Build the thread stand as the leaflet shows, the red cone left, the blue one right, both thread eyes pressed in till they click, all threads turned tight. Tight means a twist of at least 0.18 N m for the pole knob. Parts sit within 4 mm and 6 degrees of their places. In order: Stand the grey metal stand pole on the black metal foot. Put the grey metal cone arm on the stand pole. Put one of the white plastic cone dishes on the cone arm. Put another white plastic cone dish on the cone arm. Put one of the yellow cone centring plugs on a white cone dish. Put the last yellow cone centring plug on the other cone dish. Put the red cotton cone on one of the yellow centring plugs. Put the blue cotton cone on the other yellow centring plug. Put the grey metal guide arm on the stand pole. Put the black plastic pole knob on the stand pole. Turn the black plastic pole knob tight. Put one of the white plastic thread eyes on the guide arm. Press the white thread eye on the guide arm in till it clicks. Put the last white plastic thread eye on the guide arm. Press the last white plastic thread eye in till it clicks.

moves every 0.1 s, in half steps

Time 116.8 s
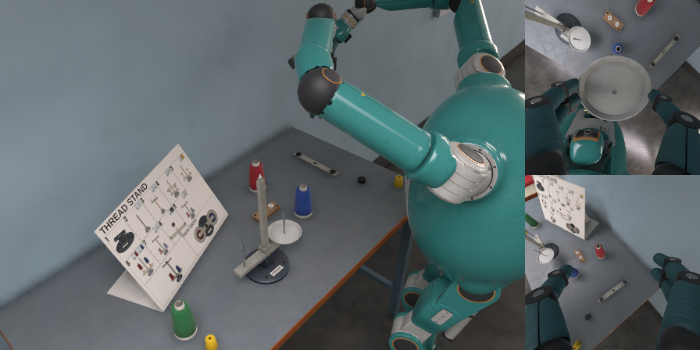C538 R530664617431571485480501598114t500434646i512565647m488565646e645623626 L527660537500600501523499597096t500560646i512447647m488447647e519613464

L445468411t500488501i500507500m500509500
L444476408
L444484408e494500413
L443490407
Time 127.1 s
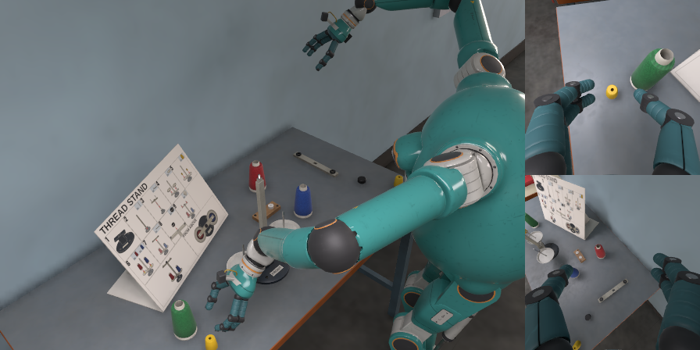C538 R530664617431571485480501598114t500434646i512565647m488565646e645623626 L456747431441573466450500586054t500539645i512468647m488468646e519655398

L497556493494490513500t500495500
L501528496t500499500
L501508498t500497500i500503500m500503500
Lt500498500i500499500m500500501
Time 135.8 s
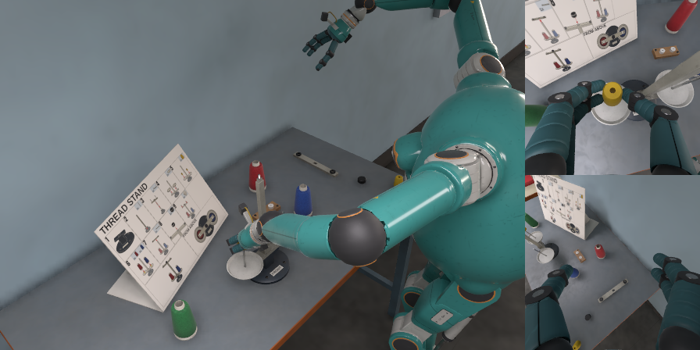C538 R530664617431571485480501598114t500434646i512565647m488565646e645623626 L473727477465574557585499553022t500520646i512482646m488480647e527642391

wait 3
Li500506498
hold
hold
L500518500
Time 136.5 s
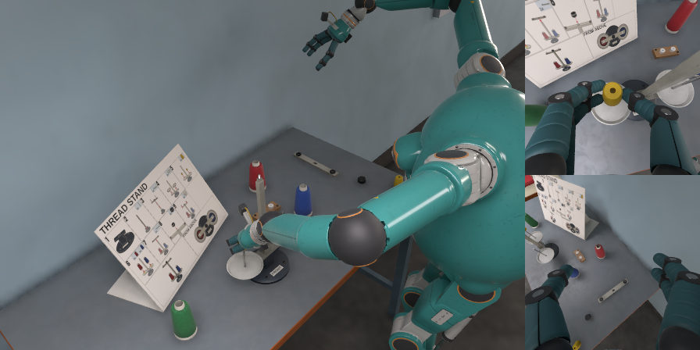C538 R530664617431571485480501598114t500434646i512565647m488565646e645623626 L473727477465574557585499553022t500520646i512483646m488480647e527642391

L499534502
L499542502
L499540502
L499542502
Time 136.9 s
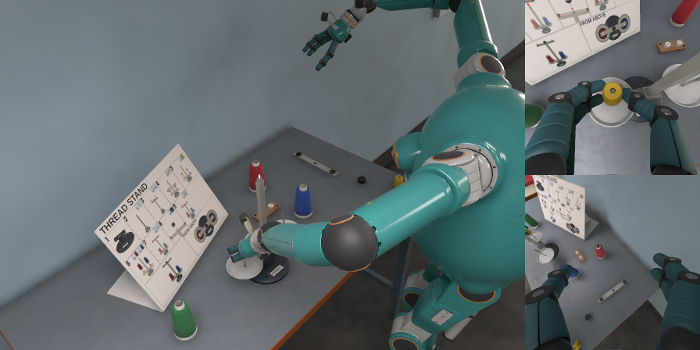C538 R530664617431571485480501598114t500434646i512565647m488565646e645623626 L472736477465574557585499553022t500520646i512483646m488480647e525646392

L499542502
L499540502
L497536501499500502500
L500526500
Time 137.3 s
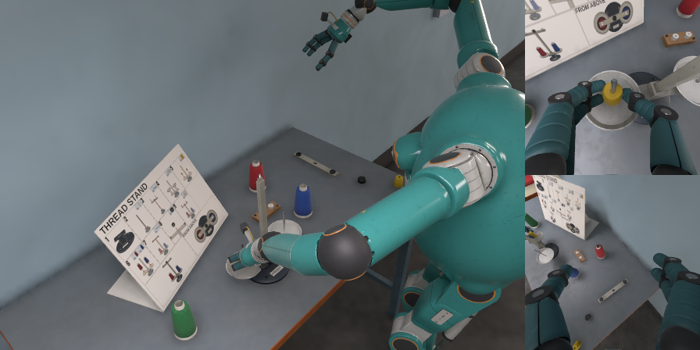C538 R530664617431571485480501598114t500434646i512565647m488565646e645623626 L472744478465574557585500553022t500520646i512483646m488480647e523653393

L501518498
L500514500
L500514500
hold
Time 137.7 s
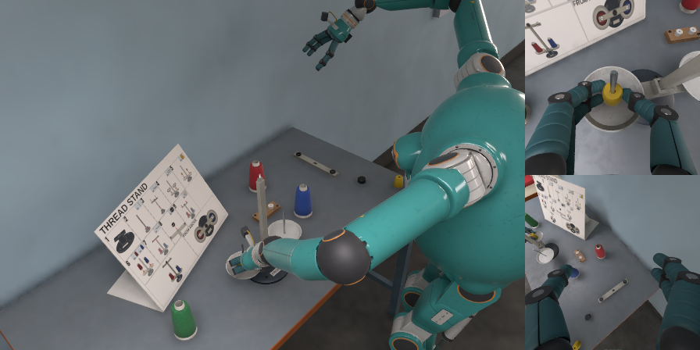C538 R530664617431571485480501598114t500434646i512565647m488565646e645623626 L472747478465574557585500553022t500520646i512483646m488480647e523657393

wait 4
Lt500496499i500503499m500504499
Lt500501500i500501500m500501500
Lt500502500i500498500m500498500
Lt500503500i500497500m500497500
Lt500503500i500496500m500496500
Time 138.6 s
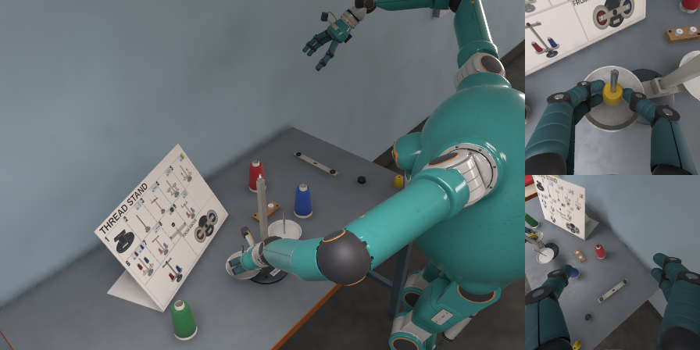C538 R530664617431571485480501598114t500434646i512565647m488565646e645623626 L472747478465574557585500553026t500522646i512481646m488479647e523657393

Lt500507500i500492500m500492500
Lt500507500i500491500m500490500
Li500493500m500491499
Lm500493499
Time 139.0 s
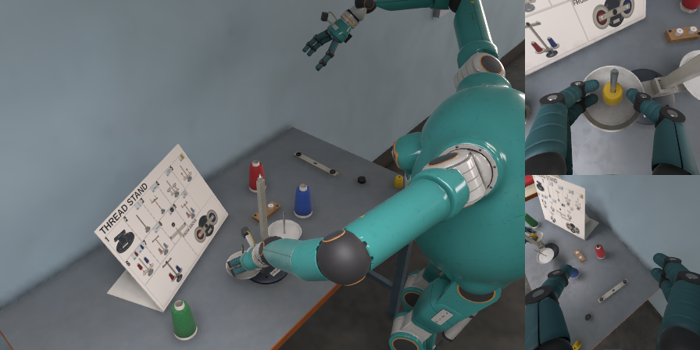C538 R530664617431571485480501598114t500434646i512565647m488565646e645623626 L472747478465574557585500553041t500529646i512473647m488470647e523657393

Lm500499500
Lm500502500
hold
Lm500503500
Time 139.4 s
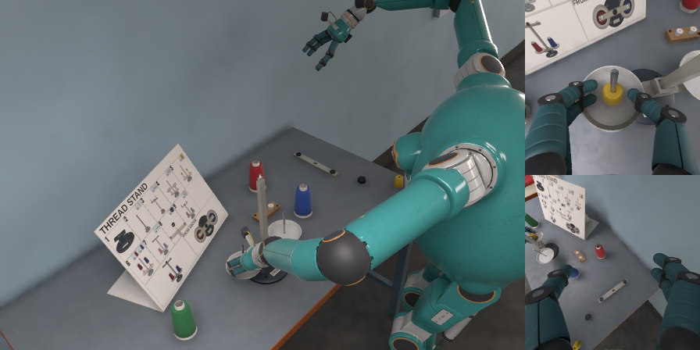C538 R530664617431571485480501598114t500434646i512565647m488565646e645623626 L472747478465574557585500553043t500530646i512471647m488470646e523657393

hold
hold
L501476498
L503448495
L504420491e515426493
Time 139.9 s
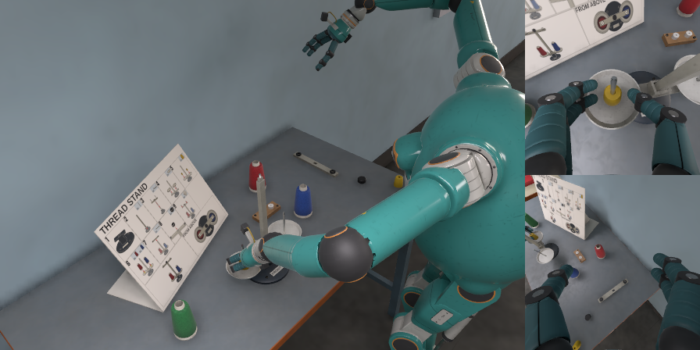C538 R530664617431571485480501598114t500434646i512565647m488565646e645623626 L472742477464574557585500553042t500530646i512471647m488471646e524652392

L507404490t500503500i500497500m500497500e522418489
L506392492
L507398493499502497500
L501390498501504498500
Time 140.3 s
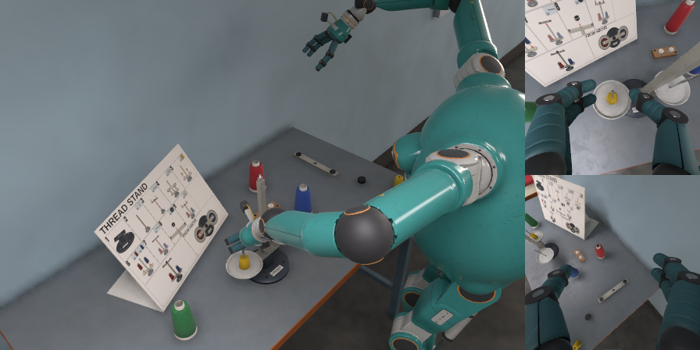C538 R530664617431571485480501598114t500434646i512565647m488565646e645623626 L473720475465574557585500553047t500533646i512469647m488469646e531638388

L504394501501506498500
L505394503500510500500
L507392507500514500500
L513394514501516498500
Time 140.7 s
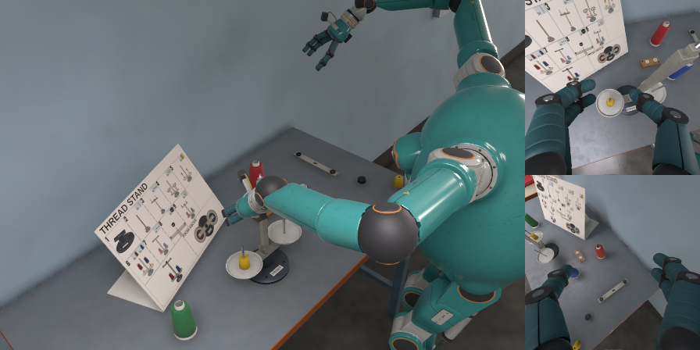C538 R530664617431571485480501598114t500434646i512565647m488565646e645623626 L475697475469574559589500546048t500533646i512468647m488468646e538633384

L519398518501516498500
L528402527500516500500
L539410535498518499500
L551420545498518499500
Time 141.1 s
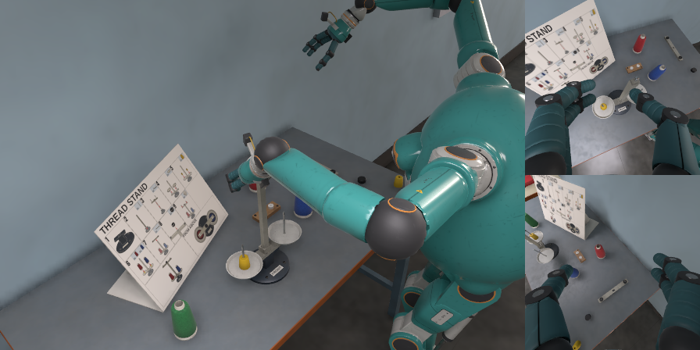C538 R530664617431571485480501598114t500434646i512565647m488565646e645623626 L480678480476574562593500537048t500533646i512468647m488468646e540630383

L560432554500516500500
L566446560500516500500e487482518
L572456565501516498500e484478523
L575462567501516498500e482478526
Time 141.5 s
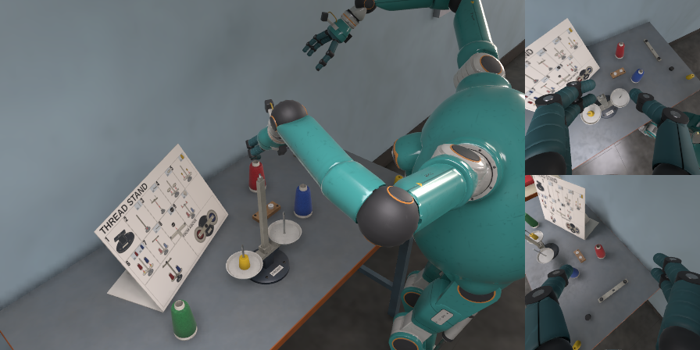C538 R530664617431571485480501598114t500434646i512565647m488565646e645623626 L496663493485575564597500523048t500533646i512468647m488468646e537626387

L578470566500516500500
L579480569500518500500
L580480570501518498500
L580486570501518498500
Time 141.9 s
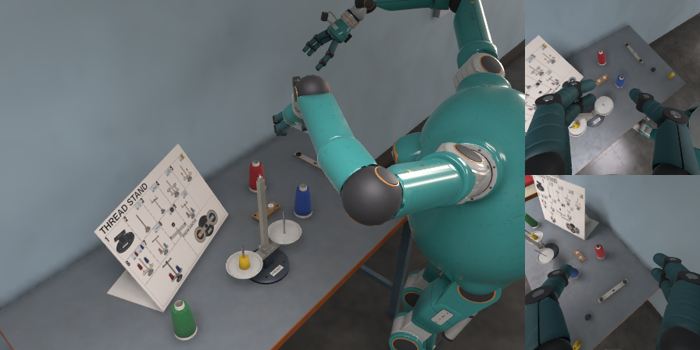C538 R530664617431571485480501598114t500434646i512565647m488565646e645623626 L513658507493575565599500511048t500533646i512468647m488468646e531622395

L582490571500516500500e472470554
L582494571500516500500e474466562
L581494569500518500500e477466565
L583498570501518498500e477470569
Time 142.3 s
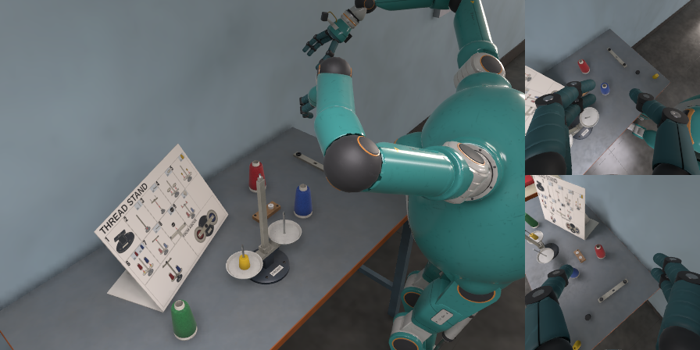C538 R530664617431571485480501598114t500434646i512565647m488565646e645623626 L531657522501576565600500499048t500533646i512468647m488468646e526615409

L580502570501516498500e480470578
L580506570500516500500e482470585
L577506565500516500500e489472582
L548504540
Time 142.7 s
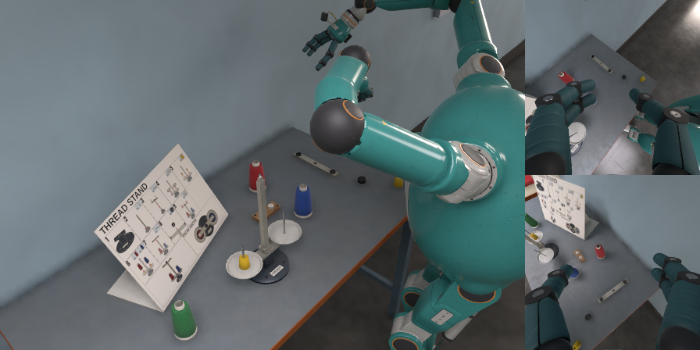C538 R530664617431571485480501598114t500434646i512565647m488565646e645623626 L548658537509576564599500487048t500533646i512468647m488468646e522608427

L515500513503504499500
hold
hold
L500500500
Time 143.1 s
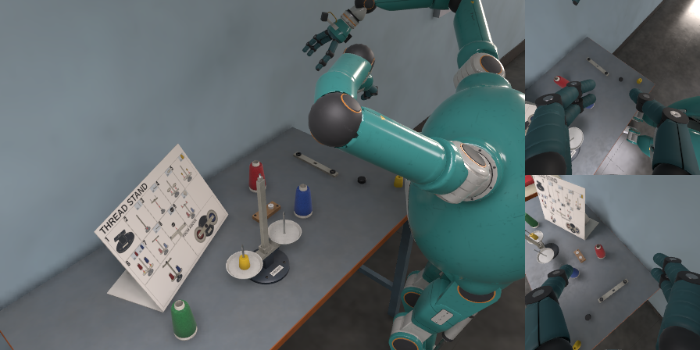C538 R530664617431571485480501598114t500434646i512565647m488565646e645623626 L550658538510575565599500485048t500533646i512468647m488468646e522608428

hold
L519504515500504500500
L551510543500510500500
L574516566500514500500
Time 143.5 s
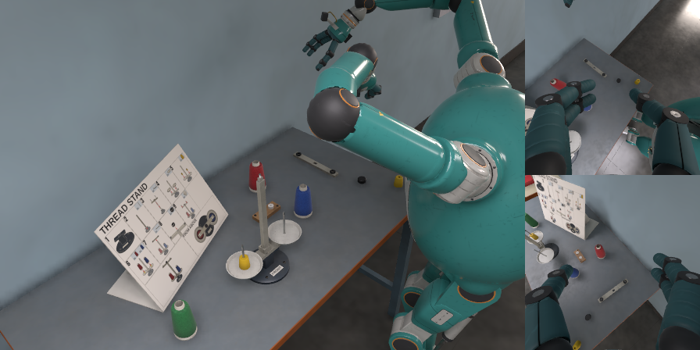C538 R530664617431571485480501598114t500434646i512565647m488565646e645623626 L555659542512575565598500482048t500533646i512468647m488468646e521607435

L582520571499516502500e510476602
L581524569500516500500e517480602
L578530564500516500500e517494602
L575538564500516500500e517502599
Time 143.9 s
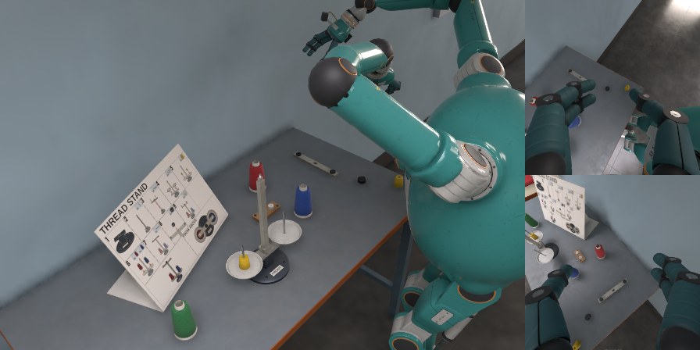C538 R530664617431571485480501598114t500434646i512565647m488565646e645623626 L572665557519576562596500470048t500533646i512468647m488468646e524603457

L573546563500516500500e524506599
L568558559500516500500e523518596
L563564553500516500500e525524590
L557574547500516500500e522532584
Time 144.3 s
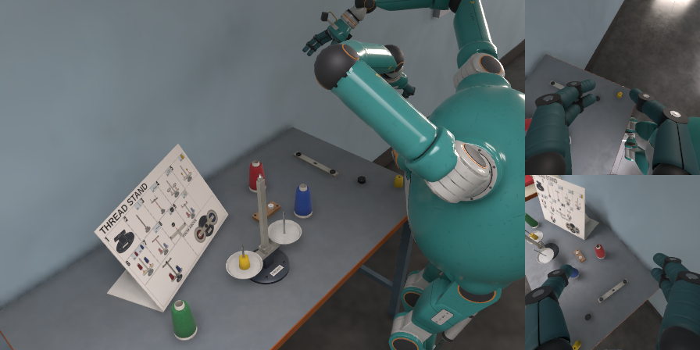C538 R530664617431571485480501598114t500434646i512565647m488565646e645624626 L588677569526577558591500459048t500533646i512468647m488468646e529606478

L548584540503516499500e520542577
L539592535503516499500e514552568
L529598528500516500500e508562562
L521602522499516502500e504568554
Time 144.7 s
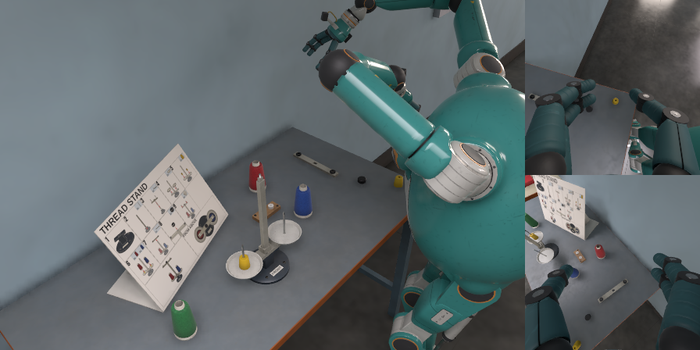C538 R530663617431571485480501598114t500434646i512565647m488565646e646623626 L597696577534576555585500448048t500533646i512468647m488468646e532617494

L514606515500516500500e503574546
L509604511502516501500
L507606507502516501500
L505608506500514500500
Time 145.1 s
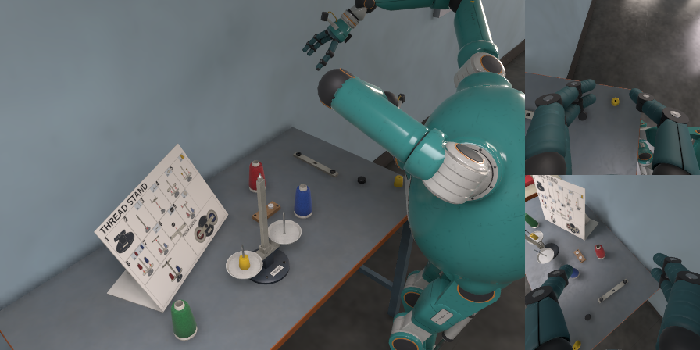C538 R530664617431571485480501598114t500434646i512565647m488565646e645623625 L600719579540577550578500438048t500533646i512468647m488468646e533634503

L501606506499514502500
L501606503499510502500
L500604500500506500500
L498592499
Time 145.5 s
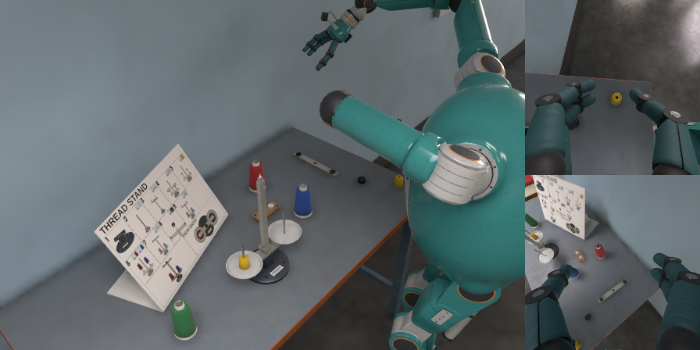C538 R530664617431571485480501598114t500434646i512565647m488565646e645623626 L600742580544577547573500432048t500533646i512468647m488468646e535651508

L497572501e507558507
L497546501e508534506
L500518500e503516502
L499502502e500504500
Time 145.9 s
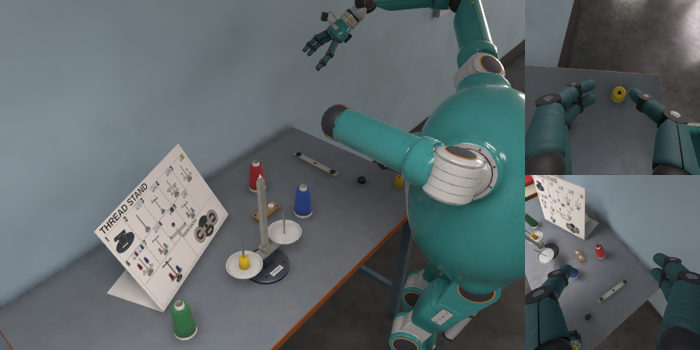C538 R530664617431571485480501598114t500434646i512565647m488565646e646623626 L600752580544577547573500431048t500533646i512468647m488468646e536659509

Le500502500
hold
L500498500
hold
hold
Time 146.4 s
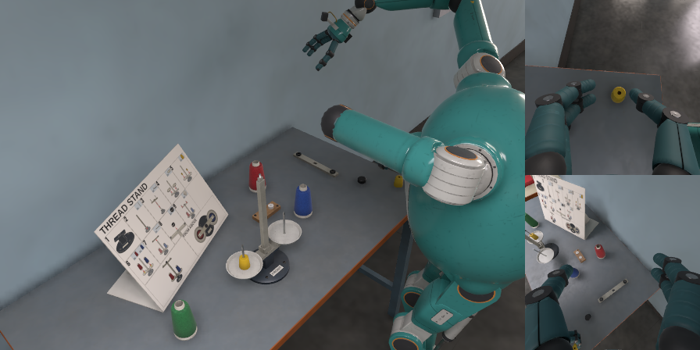C538 R530664617431571485480501598114t500434646i512565647m488565646e645623626 L600752580544577547573500432048t500533646i512468647m488468646e536659509

hold
L508518498
L517534497499500502500
L521540495
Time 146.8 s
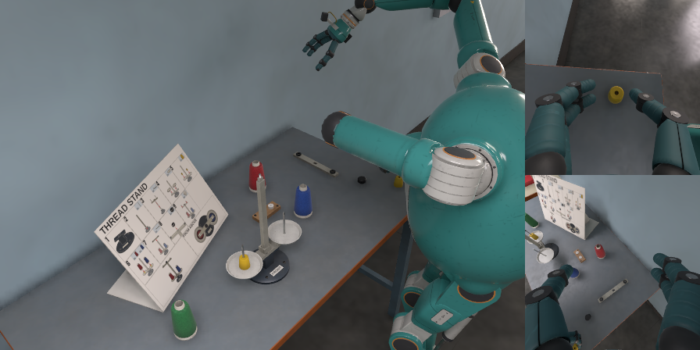C538 R530664617431571485480501598114t500434646i512565647m488565646e645623626 L603756579544577546573500431048t500533646i512468647m488468646e537664509

L515536496
L508532496
L504528498
L503528499
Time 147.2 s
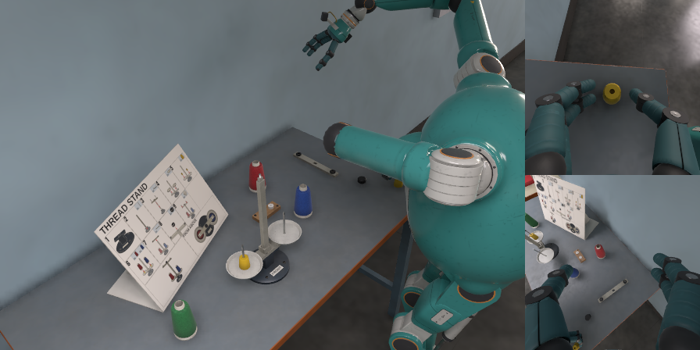C538 R530664617431571485480501598114t500434646i512565647m488565646e645623626 L604763579544577547573500431048t500533646i512468647m488468646e538672508

L502524501
L500514500
hold
hold
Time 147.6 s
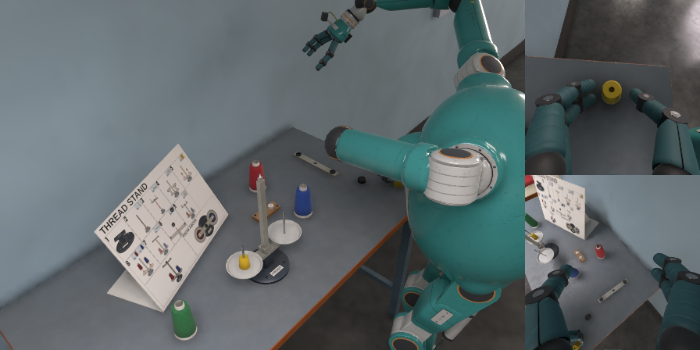C538 R530664617431571485480501598114t500434646i512565647m488565646e645623626 L605766579544577547573500431048t500533646i512468647m488468646e539675508

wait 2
Lt500494500i500505500m500505500
hold
Lt500494500i500505500
Lt500494499i500505500m500504500
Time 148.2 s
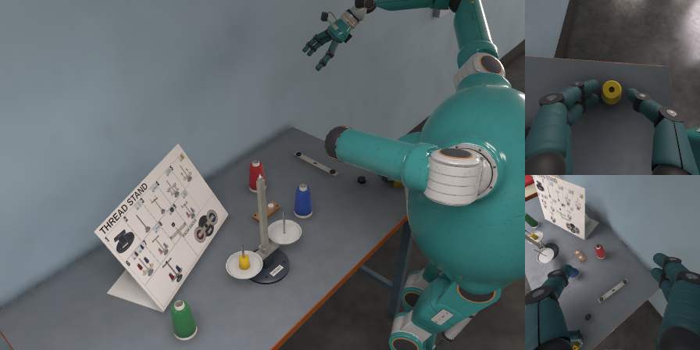C538 R530664617431571485480501598114t500434646i512565647m488565646e645623626 L605766579544577547573500431037t500527646i512473647m488473646e539675508

Lt500494499i500505500m500504500
Lt500494500i500505500m500504500
Li500505500m500504500
Lt500496500i500505500m500504500
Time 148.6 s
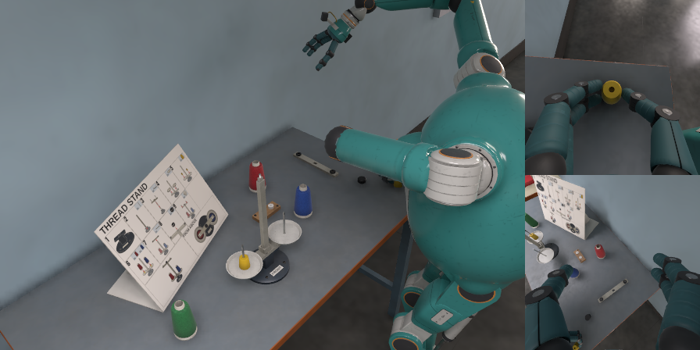C538 R530664617431571485480501598114t500434646i512565647m488565646e645623626 L605766579544577547573500431026t500521646i512479647m488477646e539675508

Lt500495500i500505500m500504500
Lt500497500i500502500m500504500
Lt500501500i500499500m500504500
Lt500497499i500503499m500501500
Lt500494498i500506498m500502499
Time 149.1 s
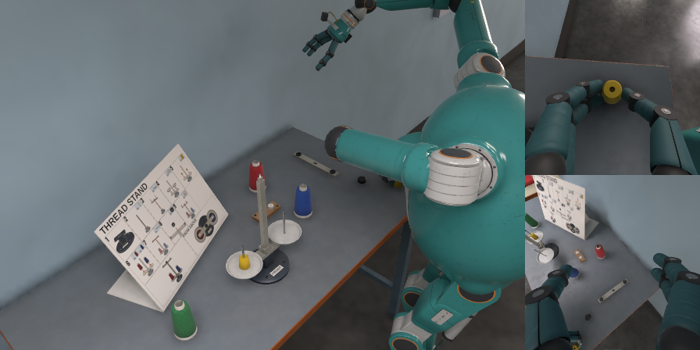C538 R530664617431571485480501598114t500434646i512565647m488565646e645623626 L605766579544577547573500431023t500520646i512480647m488480647e539674508

Lt500492498m500502499
Lt500494498i500504499
Li500505499m500503499
hold
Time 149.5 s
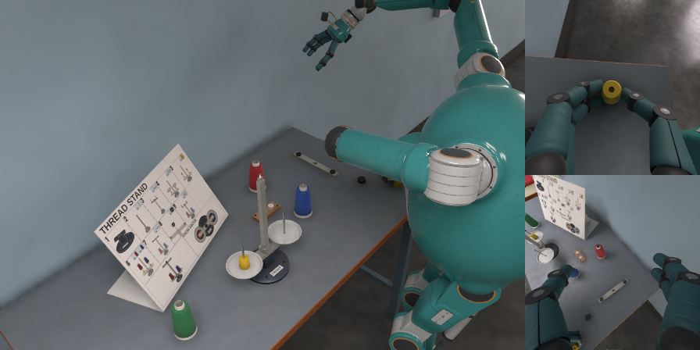C538 R530664617431571485480501598114t500434646i512565647m488565646e645623626 L605766579544577547573500431021t500518646i512480647m488480646e539674508

hold
L499484502t500494498i500506498
L499464502m500504499
L499442502
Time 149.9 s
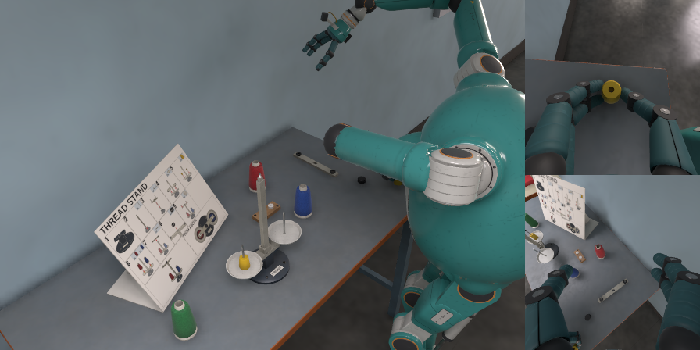C538 R530664617431571485480501598114t500434646i512565647m488565646e645623626 L604762579544577547573500431021t500518645i512480647m488480646e538672508

L496426499
L480414501500490500500
L461410500500476500500t500493498i500506498
L441418498500464500500i500507498e445482452
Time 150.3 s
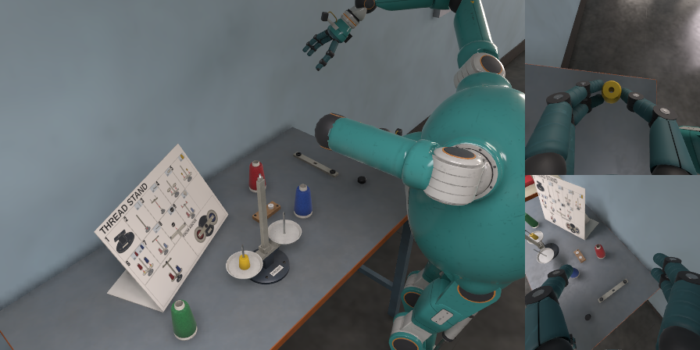C538 R530664617431571485480501598114t500434646i512565647m488565646e646623626 L600745579539577550578500438021t500518645i512480647m488481646e530663503

L423430498500458500500m500504499e449486450
L413442498501454498500t500493497e455492449
L409450498501454498500e461492451
L406460496498454499500
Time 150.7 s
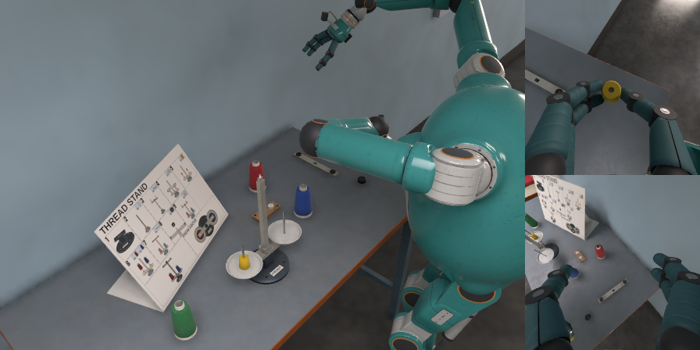C538 R530664617431571485480501598114t500434646i512565647m488565646e646623626 L584732579524577560593500463020t500518645i512480647m488481646e520660492

L402466493498454499500
L401468488500454500500
L402472483500454500500
L401476478500456500500
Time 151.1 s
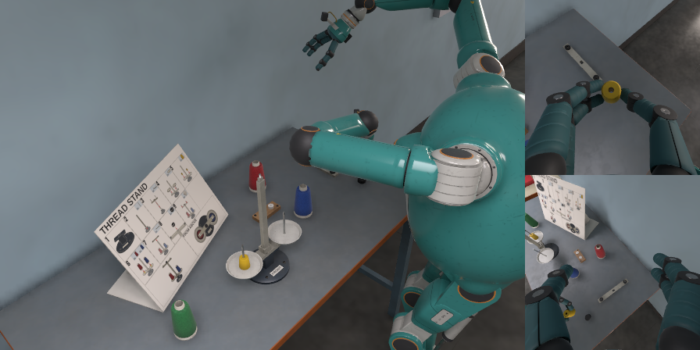C538 R530664617431571485480501598114t500434646i512565647m488565646e646624626 L560724577500577564600500501020t500518645i512480647m488481646e514659483

L403478472500454500500e481486460
L406480464499454502500
L408482458499454502500
L412486449500454500500
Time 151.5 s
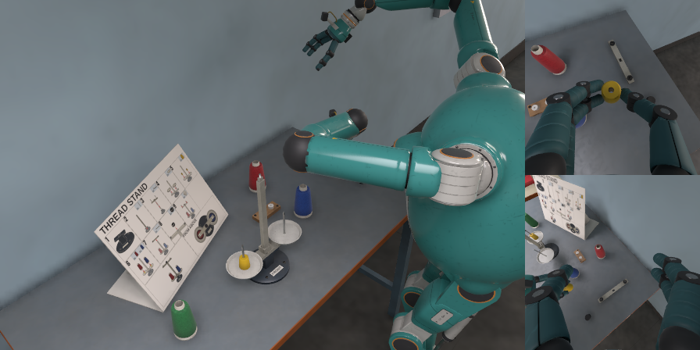C538 R530664617431571485480501598114t500434646i512565647m488565646e645623626 L541720571481577561595500530020t500518645i512480647m488481646e510656474

L416486442500454500500
L422490434500454500500
L428492425500454500500e487490455
L434494420499454502500
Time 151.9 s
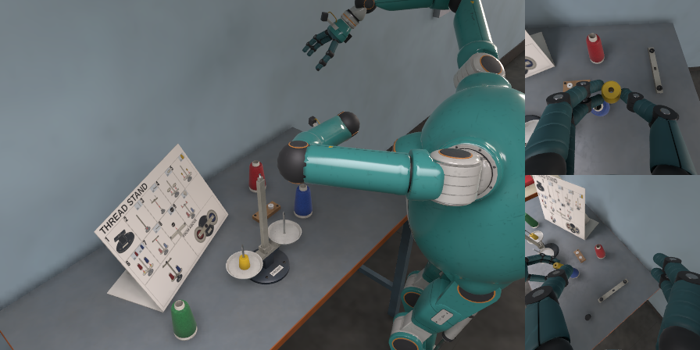C538 R530664617431571485480501598114t500434646i512565647m488565646e645623626 L521717555459577550577499564020t500518645i512480647m488481646e507655463

L438494418499454502500
L443496414498454499500
L448500410498454499500
L452502408500454500500
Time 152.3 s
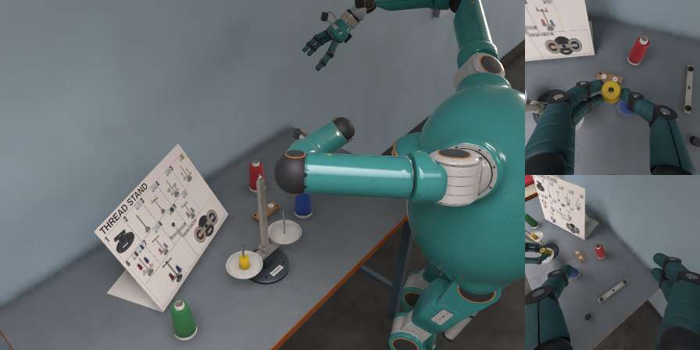C538 R530664617431571485480501598114t500434646i512565647m488565646e646623626 L508716536445577533551500586020t500518645i512480647m488481646e505655452

L452504408499456502500e497494452
L455506410499464502500
L460508417500472500500
L469512432498484499500
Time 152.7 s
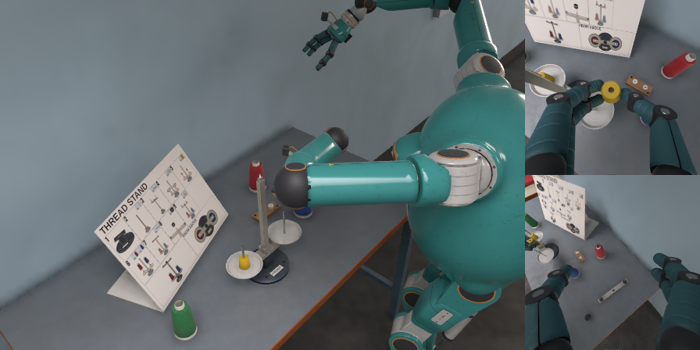C538 R530664617431571485480501598114t500434646i512565647m488565646e645623626 L498717517438577517526500597020t500518645i512480647m488481646e505654440

L479512454
L490508479
L497504493
hold
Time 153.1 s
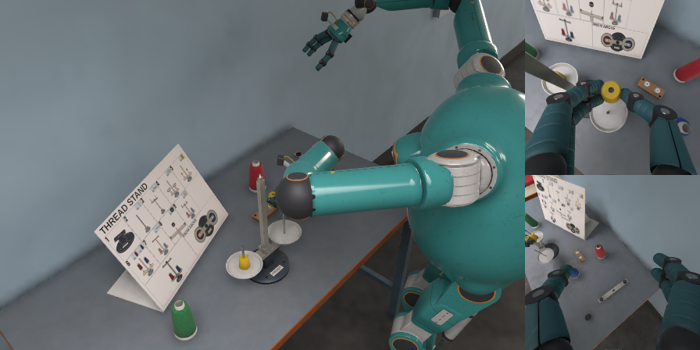C538 R530664617431571485480501598114t500434646i512565647m488565646e645623626 L495719511438577515523500597020t500518645i512480647m488481646e506655434

hold
hold
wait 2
L518502495498500496500
L531506490497500493500
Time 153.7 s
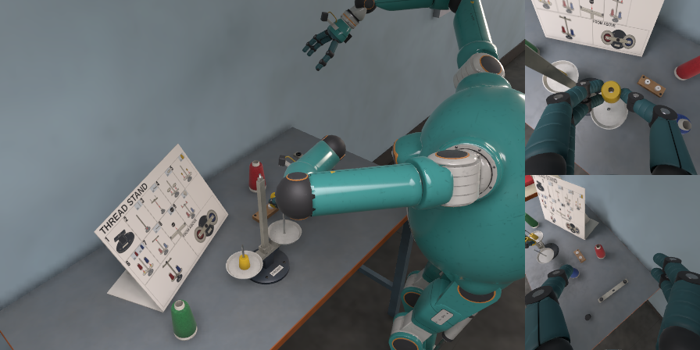C538 R530664617431571485480501598114t500434646i512565647m488565646e645623626 L498719510440578514524501597020t500518645i512480647m488481646e506655434

L534510490497500493500
L527512489497500493500
L516518494
L504522498498500499500
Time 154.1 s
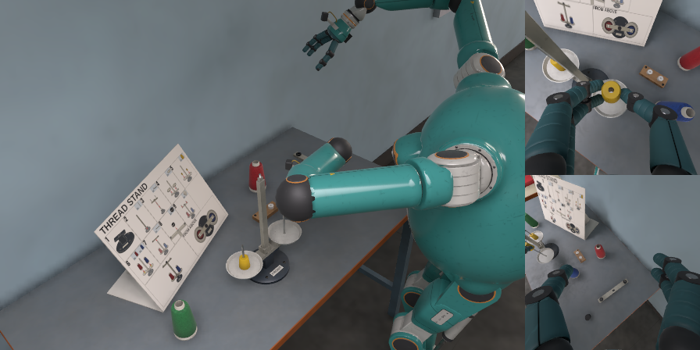C538 R530664617431571485480501598114t500434646i512565647m488565646e645623626 L503723508442581513524501597020t500518645i512480647m488481646e506656434

L500518500
L500510500
L500506500
L500506500
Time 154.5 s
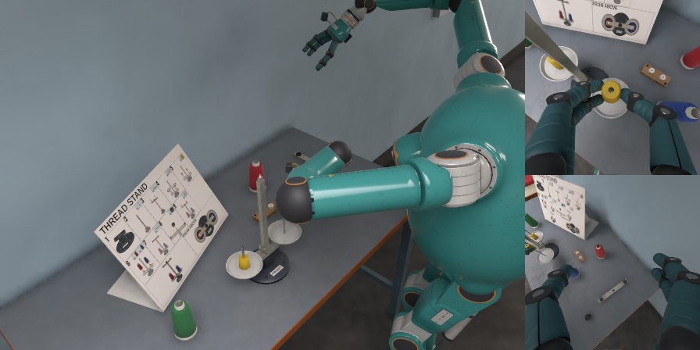C538 R530664617431571485480501598114t500434646i512565647m488565646e645623626 L503725508442581513524502597020t500518645i512480647m488481646e506658435

L500506500
L500508500
L500508500
L500506500e501496503
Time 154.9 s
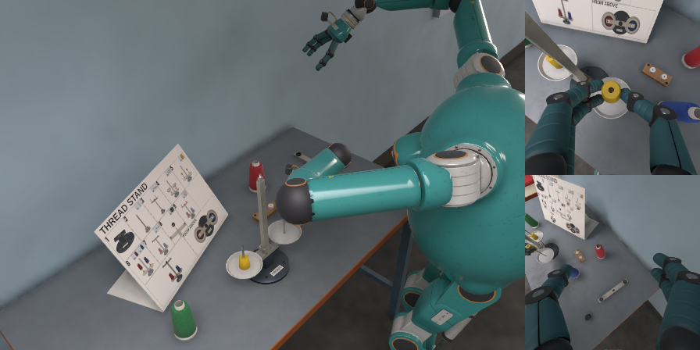C538 R530664617431571485480501598114t500434646i512565647m488565646e645623626 L503727508442581513524502597020t500518645i512480647m488481646e506659435

hold
hold
hold
hold
hold
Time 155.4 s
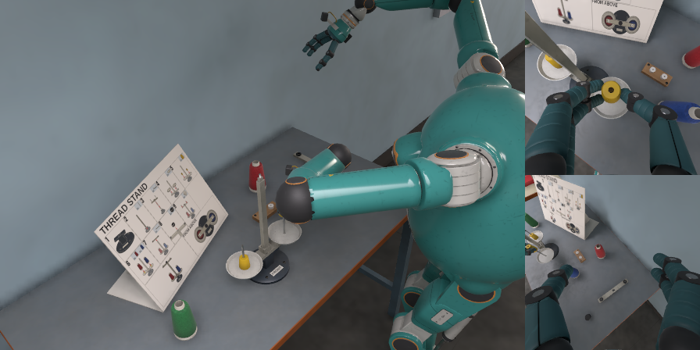C538 R530664617431571485480501598114t500434646i512565647m488565646e645623626 L503727508442581513524502597020t500518645i512480647m488481646e506658435

L500516500
L500534500
L500544500
L500540500
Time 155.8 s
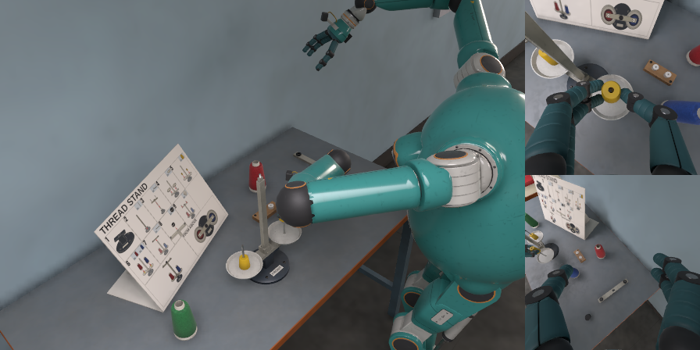C538 R530664617431571485480501598114t500434646i512565647m488565646e645623626 L502732508442581513524502597020t500518645i512480647m488481646e506662436

L501540498
L501542498
L500540500
L500536500
